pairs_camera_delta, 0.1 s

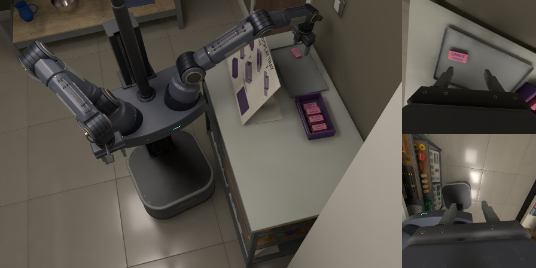R -320 87 1440, 6 50 86, -90 40 -17, 60. L 491 -423 1899, 7 49 87, 52 73 -45, 74. Base. Camera 1545, -6 -51 -86

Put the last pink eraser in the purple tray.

R: position x=+0 y=+0 z=+0 | L: position x=-3 y=-27 z=+29 rotation rx=-0.6 ry=+3.5 rz=+6.7 | base forward=+0 left=+0 turn_left=+0.0
